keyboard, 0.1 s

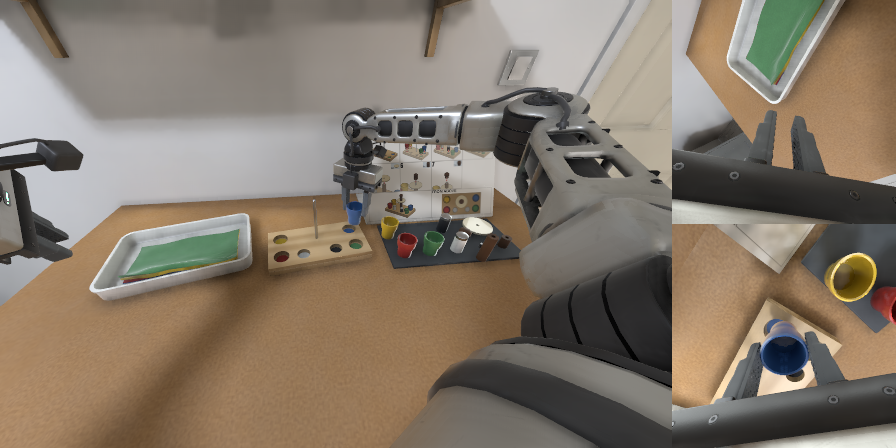R 52 333 502, 0 100 0, 85 0 -53, 46. L -389 212 228, -29 87 41, 50 50 -71, 18. Base. Head -35 38. Camera 433, 0 61 79, 100 0 0

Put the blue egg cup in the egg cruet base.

R> a4 f3 s1 x3
